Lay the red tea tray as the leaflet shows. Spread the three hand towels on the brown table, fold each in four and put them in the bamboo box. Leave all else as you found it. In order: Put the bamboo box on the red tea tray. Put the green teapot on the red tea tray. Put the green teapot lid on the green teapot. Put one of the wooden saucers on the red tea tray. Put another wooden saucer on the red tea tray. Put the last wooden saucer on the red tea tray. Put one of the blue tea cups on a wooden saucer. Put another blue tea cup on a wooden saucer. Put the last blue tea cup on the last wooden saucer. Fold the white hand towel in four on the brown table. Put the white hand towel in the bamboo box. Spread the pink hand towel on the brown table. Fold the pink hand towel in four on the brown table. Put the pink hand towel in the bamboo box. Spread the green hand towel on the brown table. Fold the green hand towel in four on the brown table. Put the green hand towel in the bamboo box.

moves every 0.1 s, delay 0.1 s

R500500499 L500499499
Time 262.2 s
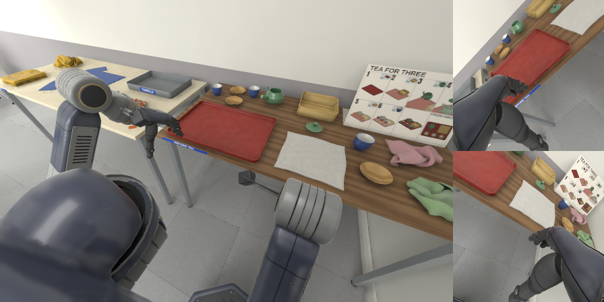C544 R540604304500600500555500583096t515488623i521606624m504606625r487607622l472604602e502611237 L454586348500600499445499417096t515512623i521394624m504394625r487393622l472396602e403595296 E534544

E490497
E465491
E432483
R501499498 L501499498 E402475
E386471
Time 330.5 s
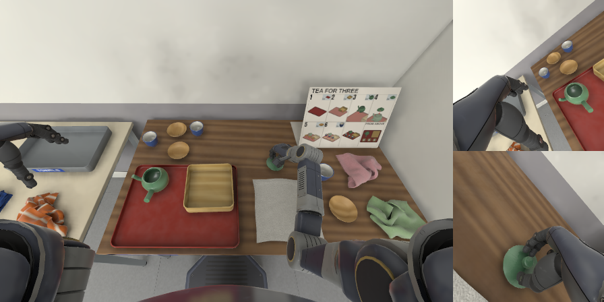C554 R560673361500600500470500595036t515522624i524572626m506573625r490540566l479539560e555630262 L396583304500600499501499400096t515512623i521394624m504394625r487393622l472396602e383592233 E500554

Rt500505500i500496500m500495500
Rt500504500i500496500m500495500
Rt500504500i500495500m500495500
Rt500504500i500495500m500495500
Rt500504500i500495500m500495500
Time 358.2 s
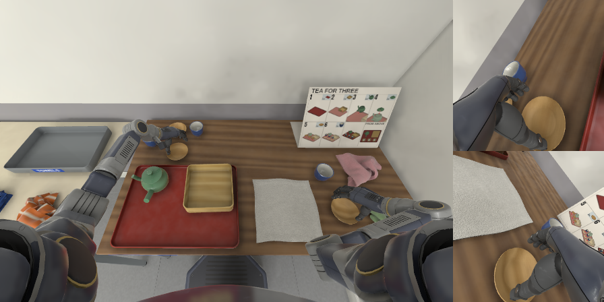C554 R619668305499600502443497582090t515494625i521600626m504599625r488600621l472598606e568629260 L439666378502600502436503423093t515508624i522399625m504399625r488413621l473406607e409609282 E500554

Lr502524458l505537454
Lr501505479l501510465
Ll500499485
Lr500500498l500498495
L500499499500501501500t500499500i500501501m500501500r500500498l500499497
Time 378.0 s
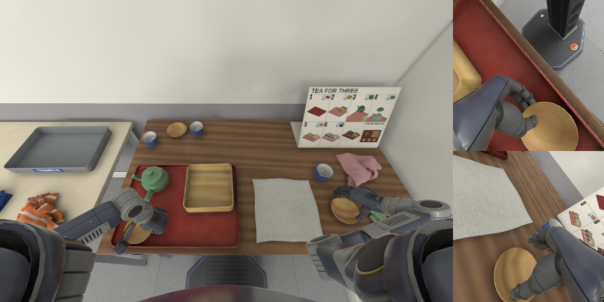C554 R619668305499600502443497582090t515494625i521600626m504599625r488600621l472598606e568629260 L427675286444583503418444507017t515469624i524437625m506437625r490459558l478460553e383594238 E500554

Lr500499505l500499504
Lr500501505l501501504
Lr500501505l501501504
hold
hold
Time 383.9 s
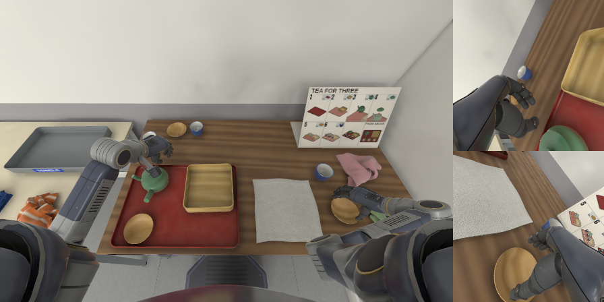C554 R619668305499600502443497582090t515494625i521600626m504599625r488600621l472598606e568629260 L439637342484598514448504415020t515471624i524436625m506435625r490460566l479461559e401616248 E500554

L500499524507487494500e513508507
L501499523507487494500e513507508
L501499524508486494500e515509508
L501499524508486493500
L501498523508487493500
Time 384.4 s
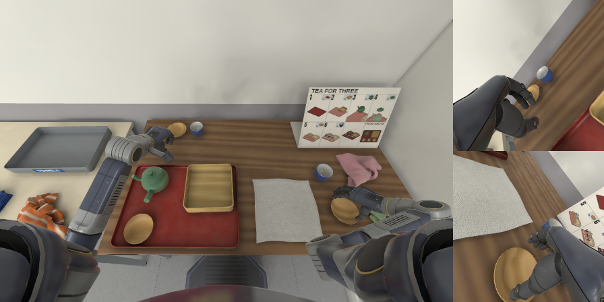C554 R619668305499600502443497582090t515494625i521600626m504599625r488600621l472598606e568629260 L440637357492597524475522406020t515471624i524436625m506435625r490460566l479461559e409621252 E500554

L501499523507487494500
L501500523507486494500
L500503524507487494500
L499508526507487495500
L497514528507489498500
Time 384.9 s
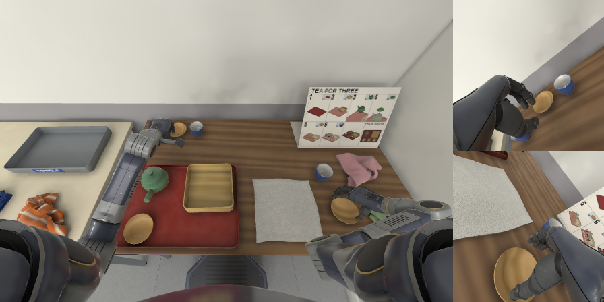C554 R619668305499600502443497582090t515494625i521600626m504599625r488600621l472598606e568629260 L441637371496594535503535406020t515471624i524436625m506435625r490460566l479461559e417624258 E500554

L496520529507490500500
L494525530506491501500
L494527531505492501500e507495522
L493528531506492501500e507493525
L493529530506491502500e511493527
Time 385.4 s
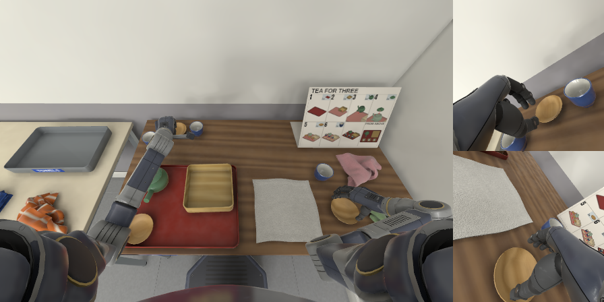C554 R619668305499600502443497582090t515494625i521600626m504599625r488600621l472598606e568629260 L438649388490590543520545413020t515471624i524436625m506435625r490460566l479461559e423624268 E500554

L494531526505492502500
L496532520504494501500
L497531511
L498527504
L499521499
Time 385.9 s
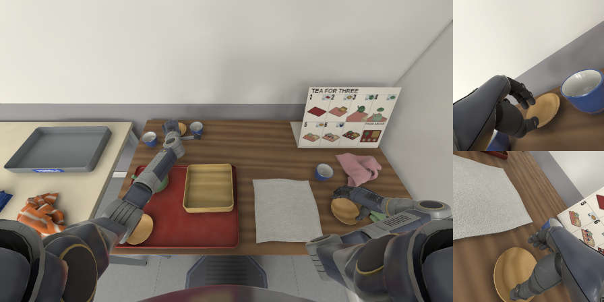C554 R619668305499600502443497582090t515494625i521600626m504599625r488600621l472598606e568629259 L435666400483586548529551419020t515471624i524436625m506435625r490460566l479461559e429620280 E500554

L499514498
L499507499
hold
hold
hold
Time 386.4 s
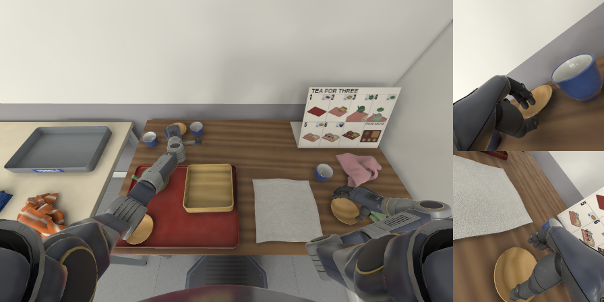C554 R619668305499600502443497582090t515494625i521600626m504599625r488600621l472598606e568629260 L435673401482586549529552420020t515471624i524436625m506435625r490460566l479461559e430620282 E500554

hold
hold
L499498499
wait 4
L499501499
L499503499
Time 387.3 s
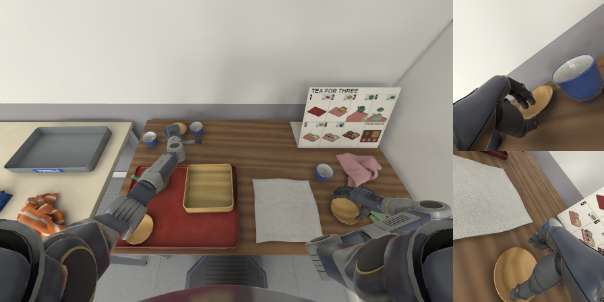C554 R619668305499600502443497582090t515494625i521600626m504599625r488600621l472598606e568629260 L435672401482586549529552420020t515471624i524436625m506435625r490460566l479461559e430620282 E500554

L500503499
L500502499
L500502499
L499502499
L499503499
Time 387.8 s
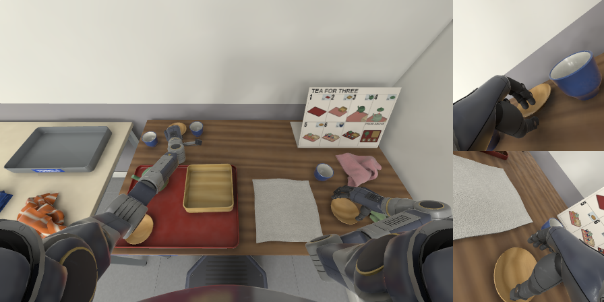C554 R619668305499600502443497582090t515494625i521600626m504599625r488600621l472598606e568629260 L435674401482586549529552420020t515471624i524436625m506435625r490460566l479461559e431620282 E500554

L499503499
L500503499
L500502499
L500502499
L500503499
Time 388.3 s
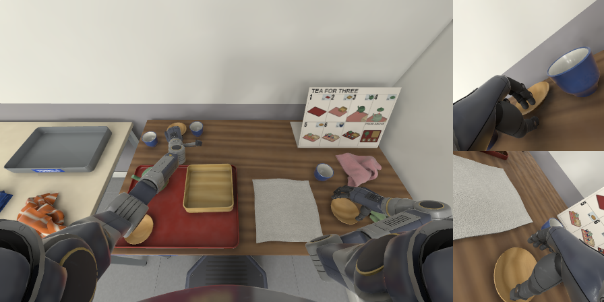C554 R619668305499600502443497582090t515494625i521600626m504599625r488600621l472598606e568629260 L435676401482586549529552420020t515471624i524436625m506435625r490460566l479461559e431619283 E500554

L500503499
L499499499t500502500
hold
Lt500503500
hold
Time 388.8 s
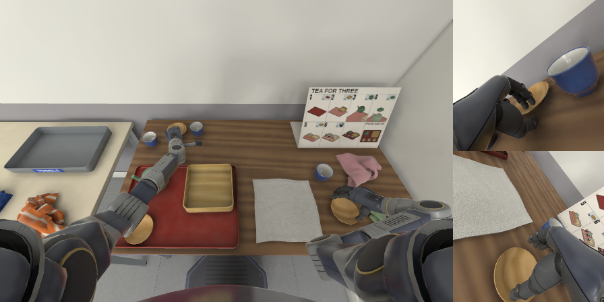C554 R619668305499600502443497582090t515494625i521600626m504599625r488600621l472598606e568629260 L435676401482586549529552420020t515470624i524436625m506435625r490460566l479461559e431619283 E500554

hold
Lt500502501
L499499499
L498499501
L498500503
L498500505
L497500505
L497500505
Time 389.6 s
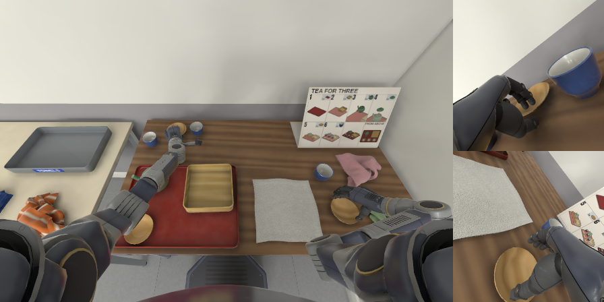C554 R619668305499600502443497582090t515494625i521600626m504599625r488600621l472598606e568629260 L434676403482586549529552420020t515471624i524436625m506435625r490460566l479461559e431618285 E500554

L497500504
L497500504
L498500503
L499500501
hold
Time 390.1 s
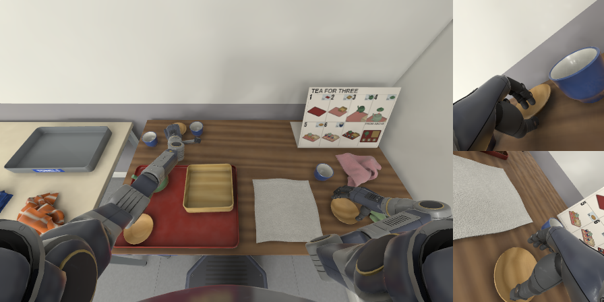C554 R619668305499600502443497582090t515494625i521600626m504599625r488600621l472598606e568629260 L433676405482586549529552420020t515471624i524436625m506435625r490460566l479461559e432616288 E500554

hold
Lt500496500i500505500m500504500
Lt500495500
Lt500495500i500505500m501504500
Lt500495500i500505500m501504500
Lt500495500i500505500m500504500
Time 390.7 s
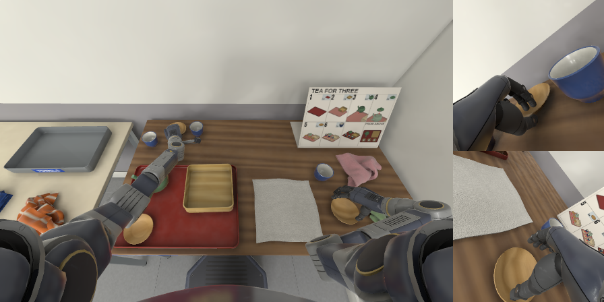C554 R619668305499600502443497582090t515494625i521600626m504599625r488600621l472598606e568629259 L433676405482586549529552420011t515466624i524441625m506439625r490460566l479461559e432616288 E500554

Lt500495500i500505500m500505500
Lt500495500i500505500m500505500
Lt500500499i499501500m500505500
Lt500500499m500505500
Lt500493498i499504499m500501499
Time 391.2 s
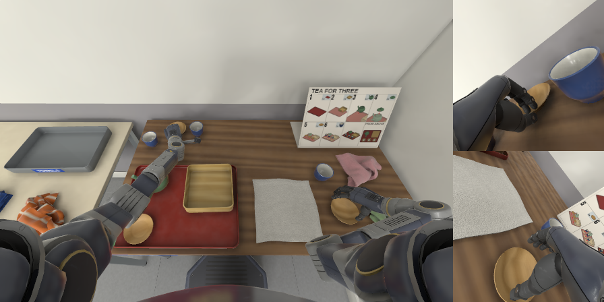C554 R619668305499600502443497582090t515494625i521600626m504599625r488600621l472598606e568629260 L433676405482586549529552420003t515464625i524445626m507446626r490460566l479461559e432616288 E500554

L499499499t501488497i499505498m500501498r500500498l500499499
Lt501484496i499507498m499503498r500500497l501500497
Lm499505498
Li498508497r500500497l501499497
Lr500500497l501499497
hold
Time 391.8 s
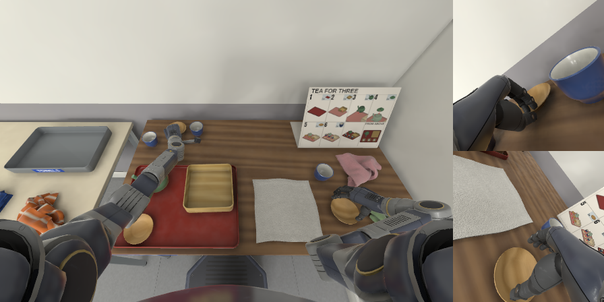C554 R619668305499600502443497582090t515494625i521600626m504599625r488600621l472598606e568629260 L433676405482585549529552420001t515461625i524446626m506445625r490460563l479461557e432616288 E500554

Lr500500497l500500498
hold
Lr500499497l500500498
hold
hold
L500500499r500499499l500499499
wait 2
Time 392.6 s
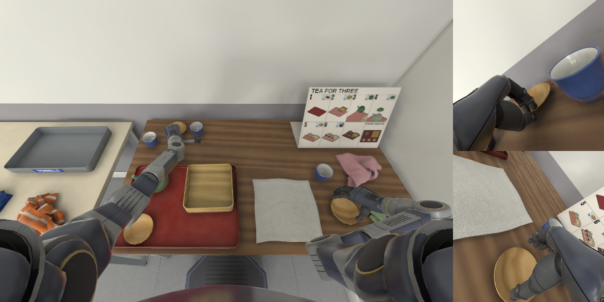C554 R619668305499600502443497582090t515494625i521600626m504599625r488600621l472598606e568629260 L433676405482585549529552420001t515461625i524446626m506446625r490459557l479459552e432616288 E500554

L500498499r499499499l500499499
L500497499
L499495498
L499494498
L500493498
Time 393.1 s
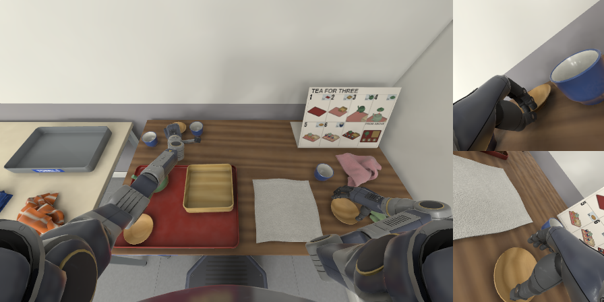C554 R619668305499600502443497582090t515494625i521600626m504599625r488600621l472598606e568629259 L433675405482585549529552420000t515461625i524446626m506445625r490458556l478458551e432616287 E500554

L500492498
L500491498
L500491498
L499492498
L500492499
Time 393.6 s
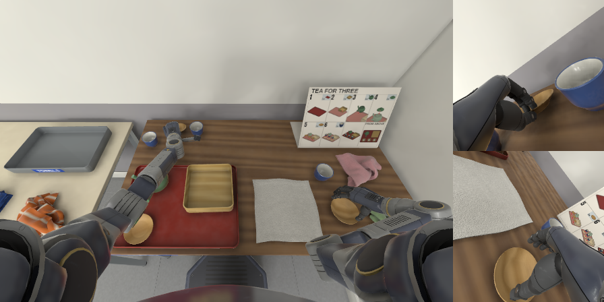C554 R619668305499600502443497582090t515494625i521600626m504599625r488600621l472598606e568629260 L434671405482586549529552420000t515460625i524446626m506445626r490458556l478458551e431618285 E500554

L500491499
L500492498
L500493498t502489496i498508497m500506496r500499499
L500494498
L499495499
